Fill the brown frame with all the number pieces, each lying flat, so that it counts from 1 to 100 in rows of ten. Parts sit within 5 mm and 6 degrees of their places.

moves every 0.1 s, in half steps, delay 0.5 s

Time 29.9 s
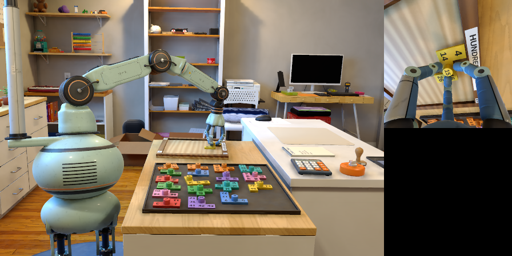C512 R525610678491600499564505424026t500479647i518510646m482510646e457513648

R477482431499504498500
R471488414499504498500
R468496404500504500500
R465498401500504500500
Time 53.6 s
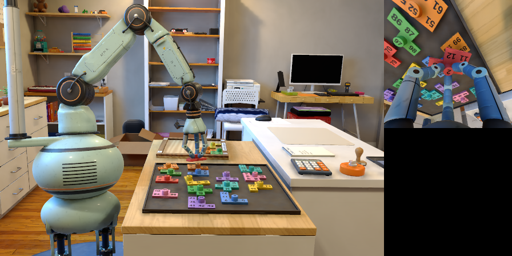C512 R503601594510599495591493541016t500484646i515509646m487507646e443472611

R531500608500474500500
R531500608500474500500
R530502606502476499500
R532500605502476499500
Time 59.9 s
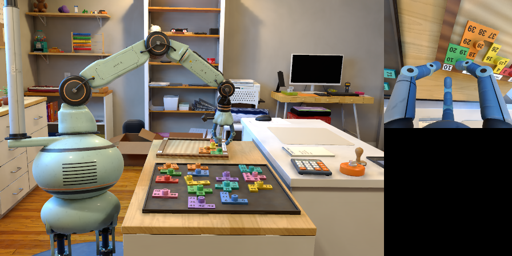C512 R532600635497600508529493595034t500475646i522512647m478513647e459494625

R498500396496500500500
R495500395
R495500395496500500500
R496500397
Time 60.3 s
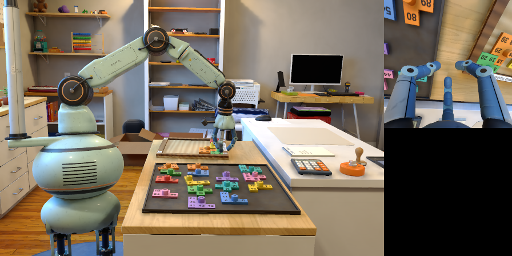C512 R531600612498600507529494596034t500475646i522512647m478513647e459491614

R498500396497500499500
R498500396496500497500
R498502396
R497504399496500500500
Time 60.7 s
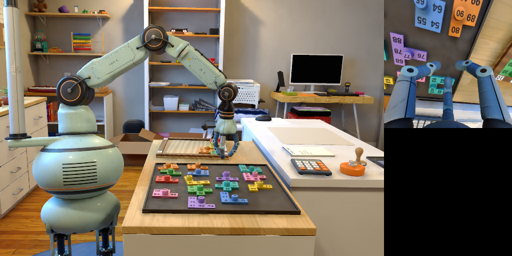C512 R530600592498600505529496596034t500475646i522512647m478513647e460490605

R497506403496500500500
R497510412
R498516432497502499500
R499520452
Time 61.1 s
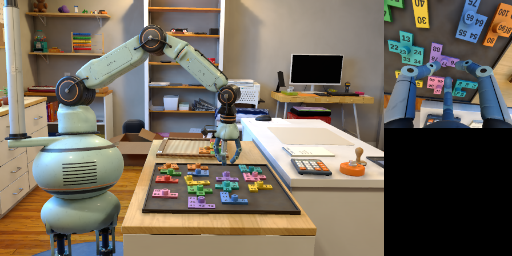C512 R529600566500600503529497596034t500475646i522512647m478513647e460492590

R499514476497500499500
hold
hold
hold
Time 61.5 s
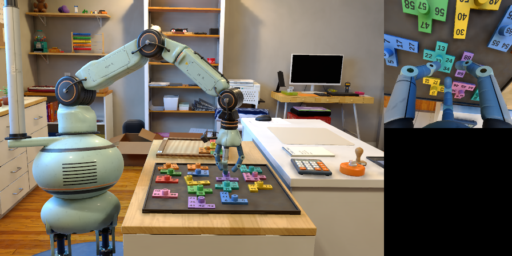C512 R528603547500600501529499596034t500475646i522512647m478513647e461497579

hold
hold
R502516504t500501500i497499499m503498499
R504530504t500504498i493496497m507496497
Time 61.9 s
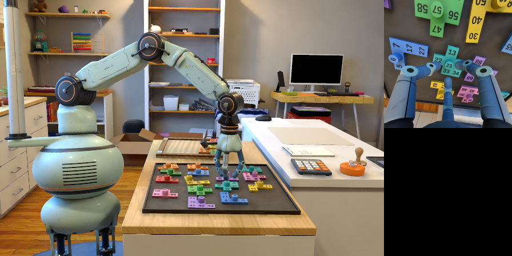C512 R528605544500600500529500596034t500475646i522512647m478513647e461498578

R504536503t500504500i496498500m505497500
R501532502t500503501
R498518501i499499501m502499501
Rt500503501i497498501m504498501
R500500500t500505500m504498500
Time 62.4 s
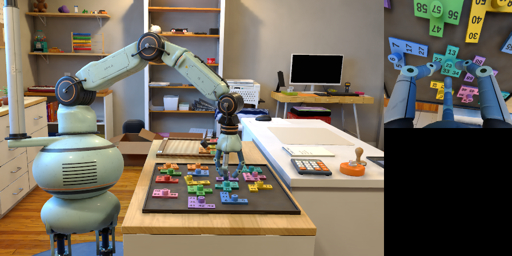C512 R528607545500600500529500596032t500476646i520512646m479512646e462500578

R500498500t500505500i496498500m504497500
R500488500t500501500i500500499m505497500
R500476500t500502499i497498499m503498499
R500464500t500506497i493495496m507496496
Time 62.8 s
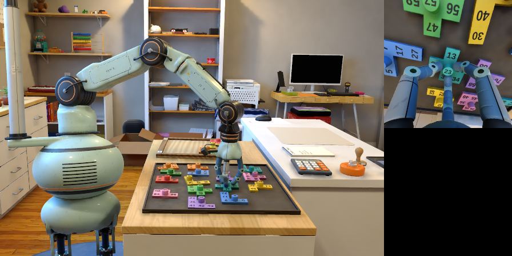C512 R529612545500600500529500596023t500479647i517510646m484509646e463502577

R501458502500502500500t500507497i491495496m507496495
R501464511500506500500t500505498i493496497m505497497
R499474521500514500500m505497497
R498482537500522500500t500505498
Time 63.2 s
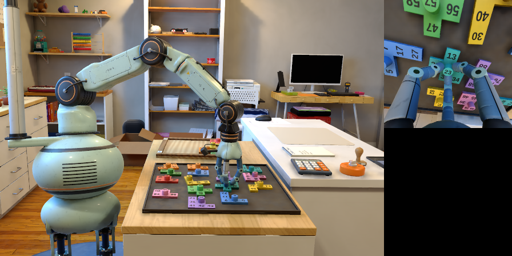C512 R529610545500600500529500596018t500482647i516509647m487508648e463501578

R496488551500530500500m506497497
R495494558501534502500
R496498560501538502500
R497500562500538500500t500506497i492495496m507497496
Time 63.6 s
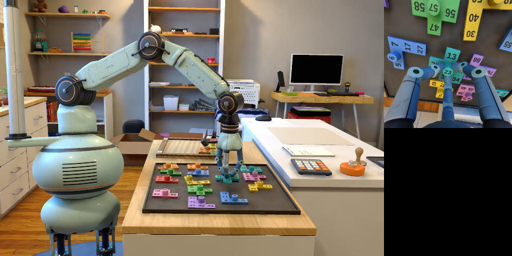C512 R529602546500600500533500595016t500483647i515509647m487507647e460496580

R495500563500538500500m508497496
R495500563500538500500t500507497i491494495
R495500563500538500500m508496496
R495500563500538500500
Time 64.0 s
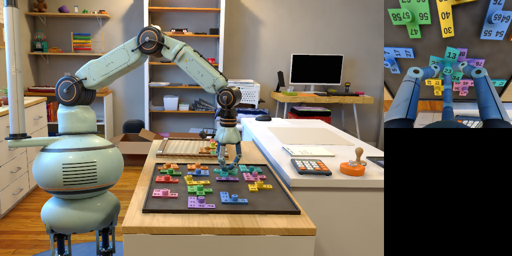C512 R528600557500600500554500584016t500483647i515509647m487507646e460492587

R495500563500538500500i491495496
R497500562501538502500
R497500562501538502500
R495500563500538500500
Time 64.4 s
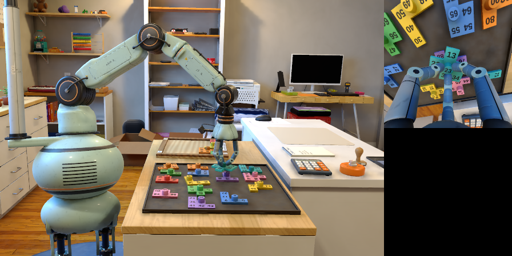C512 R527600571500600500576500565016t500484646i515508647m488507646e459489595

R495498563500538500500
R495498563502538499500
R497500562502538499500
R497500562500538500500
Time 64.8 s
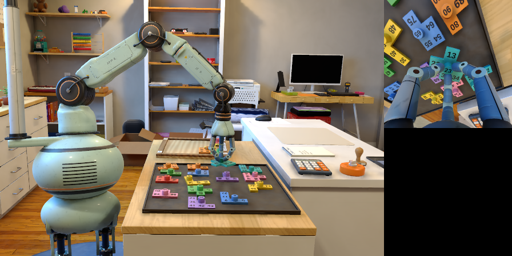C512 R526601585500600500591500541016t500484646i515509647m488507646e458487603

R495500563500538500500
R495500563500538500500
R495500563500538500500
R496500560500538500500
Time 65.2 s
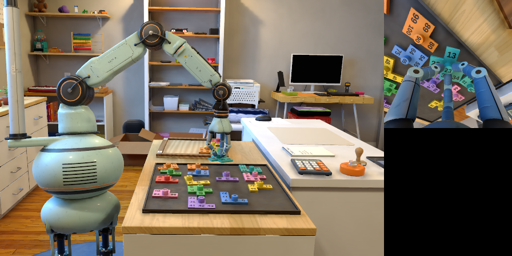C512 R525600599500600500599500512016t500484646i515509647m488507646e456486611

R497500562500540500500
R495500563500538500500
R495500563500538500500
R497500562500538500500i491494495m508497496
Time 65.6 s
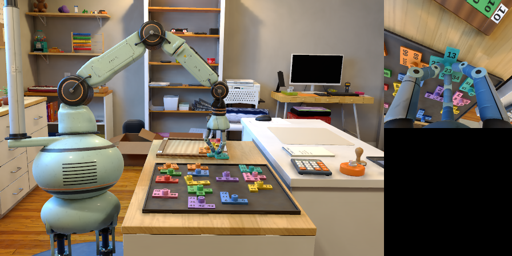C512 R525600613500600500599500484016t500484646i515509647m488507646e455486619

R497500562502538499500
R495500563502538499500
R495500563500538500500
R495500563501538502500
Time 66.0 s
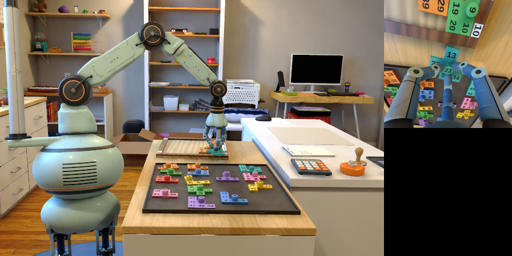C512 R524600626500600499590500456016t500484646i515509647m488507646e453487626

R495500563500540500500
R495500563500538500500
R495500563500538500500
R497500562500538500500
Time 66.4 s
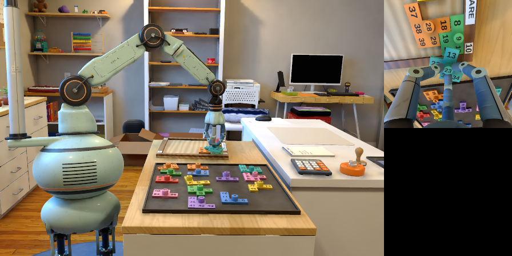C512 R523600640500600500573500432016t500484646i515508647m488507646e452488632

R497500562500538500500
R495500563500538500500
R495500563502540499500
R496500564502540499500
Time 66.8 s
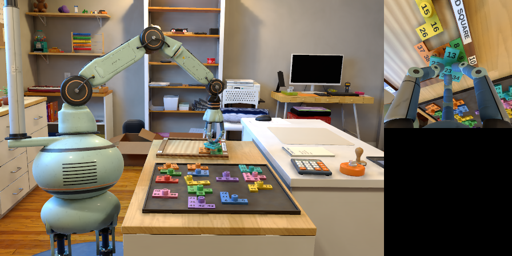C512 R522600654500600500550500414016t500484646i515508647m488507646e451491639

R498500563500538500500
R497500562500538500500
R494502561500538500500
R495504558500536500500
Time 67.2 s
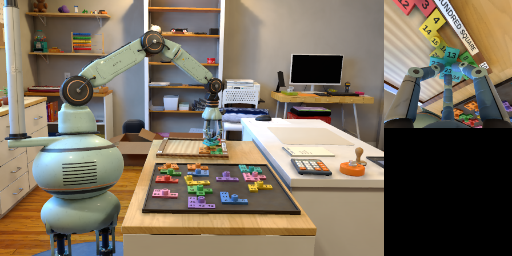C512 R521600668500600500523500403016t500484646i515508647m488507646e450495645

R497508553500532500500
R498510541500526500500
R498514528502518499500
R498510514502508499500
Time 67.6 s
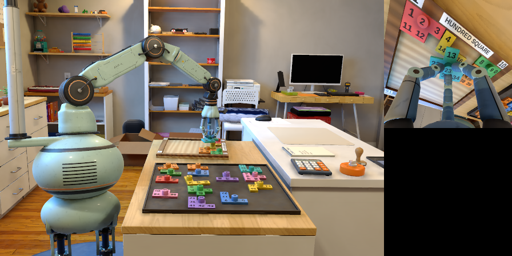C512 R520600682500600500494500400016t500484646i515508647m488507646e449500651

R500504504
R501500502500500500500
hold
hold
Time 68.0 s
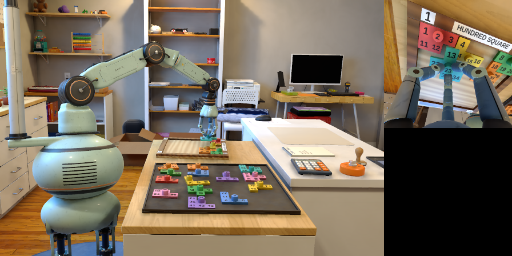C512 R520602692500600500472500404016t500484646i515508647m488507646e450506655

R493496499497502499500
R487492497496502500500
R490502498
R497514499
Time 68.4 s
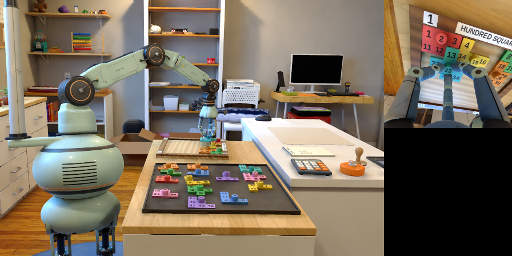C512 R520603693500600500470500405016t500484646i515508647m488507646e450506655

R500520500t501506498m507498497
R500518500500502500500
R500516500
R500514500500500500500
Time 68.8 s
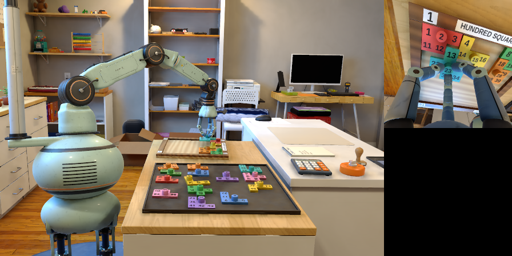C512 R518602693500600498469499405016t500484646i515508647m488507646e449505655

R503512501
R504512500
hold
hold
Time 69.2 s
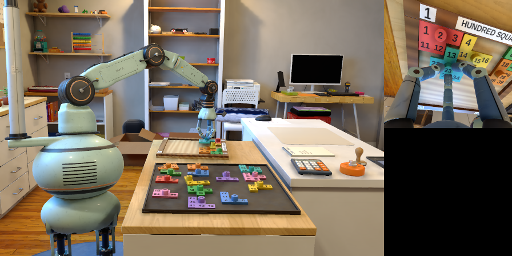C512 R518606693500600498468498405016t500484647i515508647m488508646e449507656

hold
hold
hold
Rt500503499i495497498m504499499
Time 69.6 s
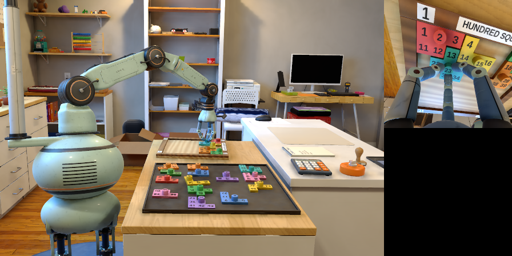C512 R518609693500600498468498405016t500484647i515508646m488508646e450509656

Rt500501500i499500500m501500500
Rt500498500i502501500m498501500
Rt500496500i504502500m496502500
R500502500t500495500
Rt500497500m496502500
hold
Rm498501500
R500488500
R500470500m499500500
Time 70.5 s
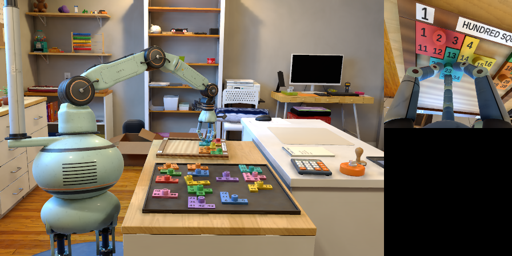C512 R518609693500600498468498405023t500480647i518510647m485509647e450509656

R504462489500498500500t500496500i502502500m496502500
R509468473500494500500
R516478452498490501500
R525486428497486499500
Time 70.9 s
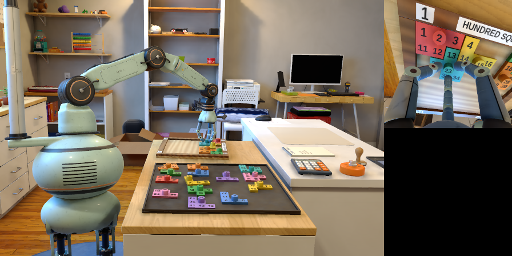C512 R518608693500600498468498405027t500479647i519511647m482511647e450509656

R531492409499482498500
R533496399499480498500
R534498396497480499500
R535500394497480499500
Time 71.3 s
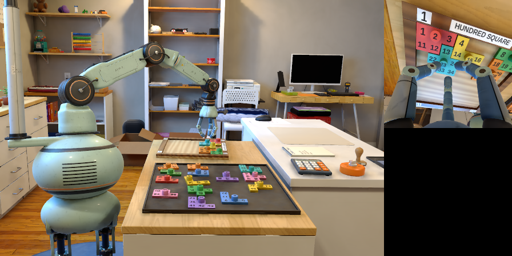C512 R520602687500600498472498404033t500475647i521513647m479513647e450504653

R535502394499480498500
R535500394499480498500
R536500396497480499500
R535502394496480497500
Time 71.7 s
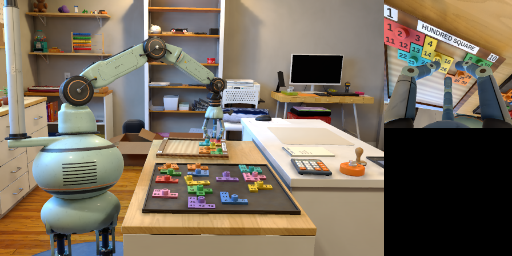C512 R527600666501600497486497401034t500475647i521513647m478513647e453498643

R535500394498478496500
R535498394499478498500
R535500394499480498500
R535502394498480496500
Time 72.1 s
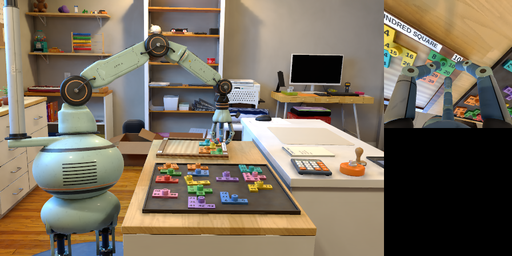C512 R535601643503600496502496400034t500475647i521513647m478513647e458497632

R536500396498480496500
R536500396496480497500
R536500393497480499500
R536502396499480498500
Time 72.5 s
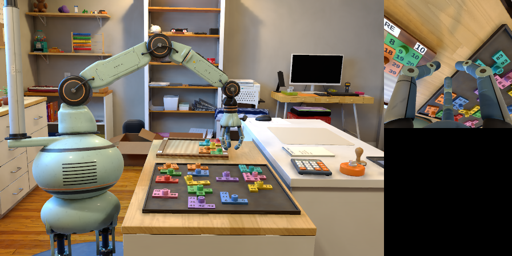C512 R542601619505600496518496402034t500475647i521513647m478513647e462498620

R533506399500480496500
R530508403500482496500
R526512418499484498500
R520518441499488498500
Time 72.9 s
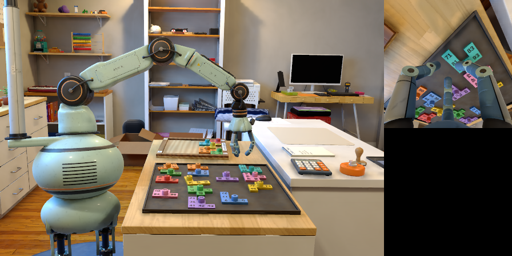C512 R550600596507600496533494406034t500475647i521513647m478513647e467503607

R514516464499494498500
R505508487
hold
hold
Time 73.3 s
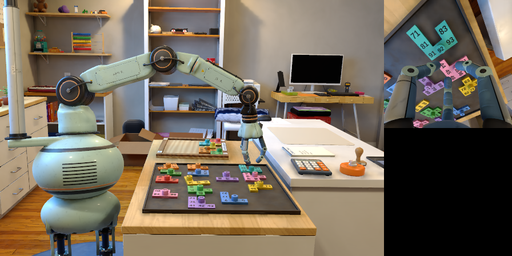C512 R556602575509600497545493411034t500475647i521513647m478513647e470512594

hold
R499514498t500503499i496497499m503498499
R497530495t500506498i493495497m507496497
R498536496t500505500i495497500m504497500
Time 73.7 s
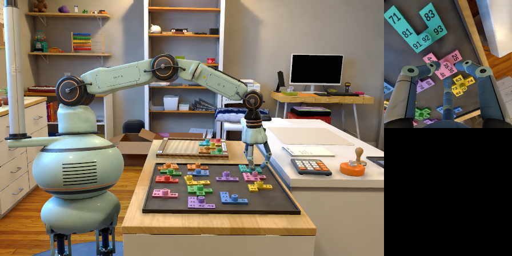C512 R558604570510599497548493412034t500475647i521513647m478513647e471516591

R499530498t500503501i497498501m502498501
R500518500t500503501i498499501m501499501
Rt500505500i496498500m503498500
Rt500500499i495497500m504498500
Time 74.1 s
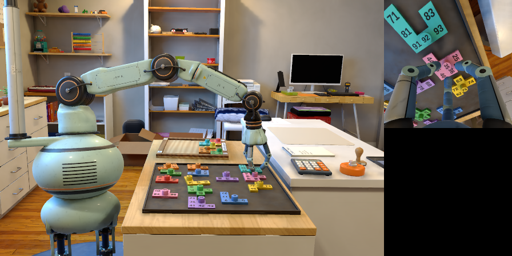C512 R558608570510599497548493412028t500477646i518511646m481511646e471518591

R500498500t500499500i500499500
R500486500t500502500i498498499m501500500
R500474500t500507498i494497496m505498497
R500464500m505497497
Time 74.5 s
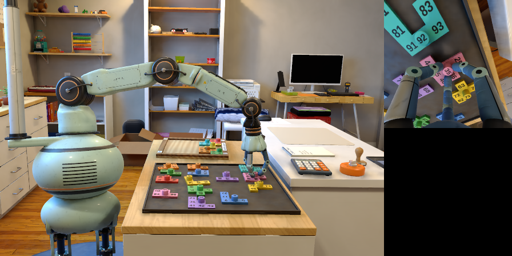C512 R558612570510599497547493412020t500482647i515509647m484509646e472520590

R499460503i494496497
R493466517
R483476533
R476484556
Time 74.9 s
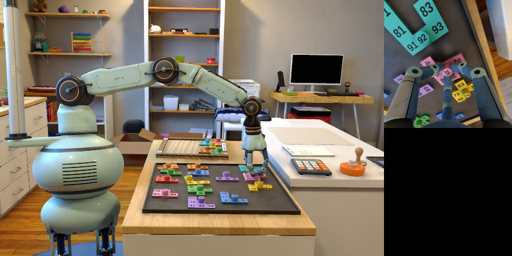C512 R558609570510599497547493412017t500482647i514508647m485509647e471518590

R468490576
R462494586
R458498592
R457500595
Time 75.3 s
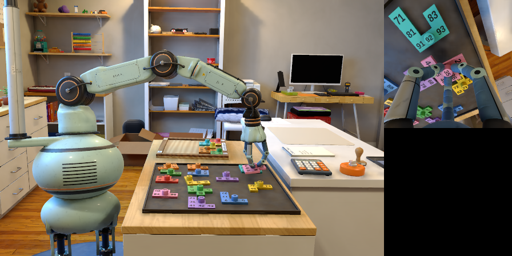C512 R556602573510599497547493412016t500483646i513508646m485508646e470511593

R458500596
R460498595
R458498596499502503500
R457500595
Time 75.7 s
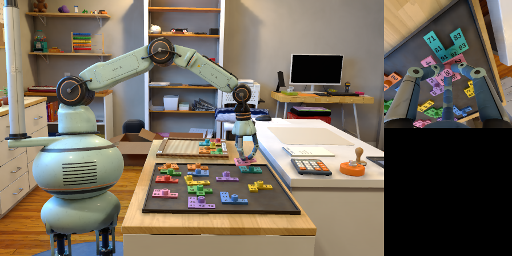C512 R548601591510599497547492412016t500483646i513508646m485508646e465499605

R457500595
R461500593
R459500594i495497498
R459500594
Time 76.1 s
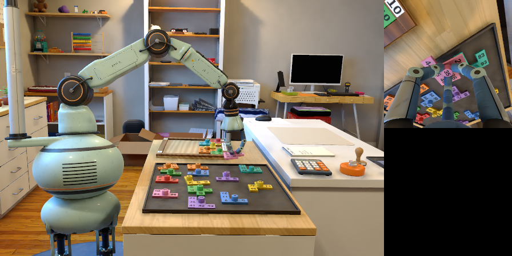C512 R539600612510599496547492412016t500483646i513508646m485508646e459492617

R459498594502502499500
R459500594
R459500594
R459500594
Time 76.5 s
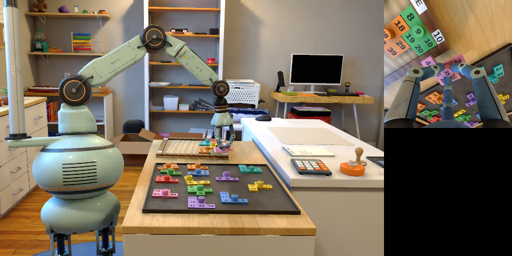C512 R530601633510599496547492412016t500483646i513508646m485508646e453488629

R458502592
R461504588
R466506581
R473510562
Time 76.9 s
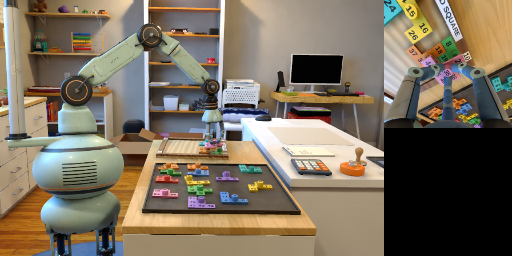C512 R521601654510599497546492411016t500483646i513508647m485508646e447487640

R481514543500502500500
R491508522
Ri495497498m506498498
hold
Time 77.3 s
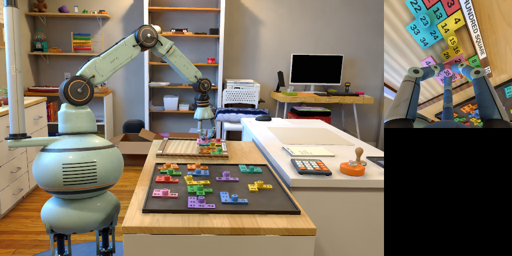C512 R513601673510599497546492411016t500483646i513508647m485508646e442488649

hold
R504500498502500513500
R504502500503498523500
R504510500
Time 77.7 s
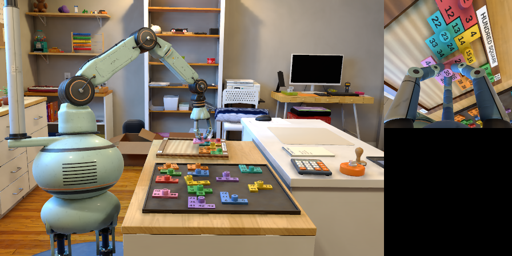C512 R511603679510599496545492411016t500483646i513508647m485509646e441490652

R502516499501500506500
R498518501
R500518500
R500516500
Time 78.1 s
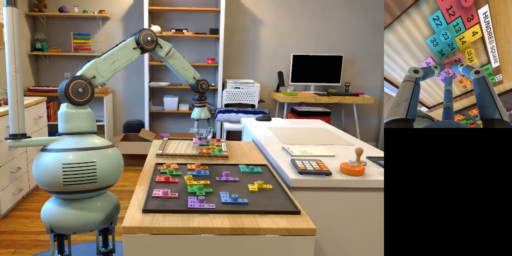C512 R511603679502600497546497411016t500483646i513508647m486509646e444493651

R500514500
R503512501
R504512500500502500500i494498497m505496497
hold
